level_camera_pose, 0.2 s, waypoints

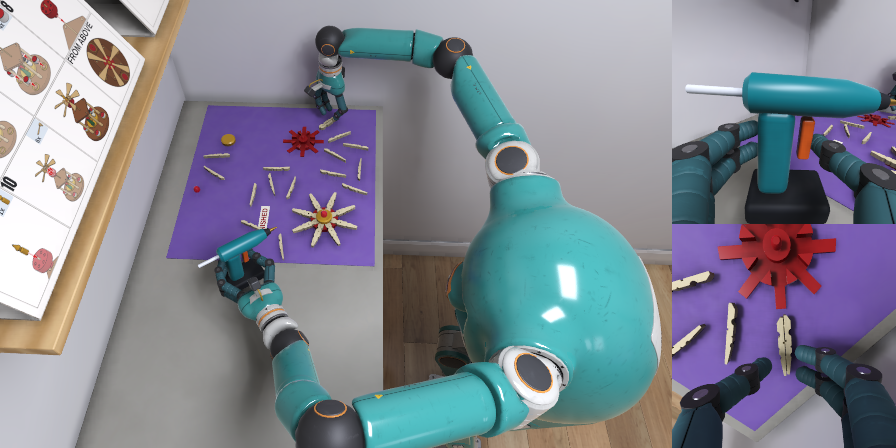R -23 1025 1093, 0 100 1, -68 -1 73, 22, tips 0 -20 145, 12 19 147, -12 19 147. L -217 952 561, -52 8 85, 85 1 52, 46, tips 0 33 146, 12 -31 147, -12 -31 147. Base. Camera 1067, -1 82 57, 100 1 0
R494756523500600501432499573022t500500500i500500500m500500500 L446738390448508585585501552046t500500500i500500500m500500500 B500500500

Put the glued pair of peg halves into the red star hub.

R494760523500600501432499573022 L446738390448508585585501552031t500494499i500504499m500504499
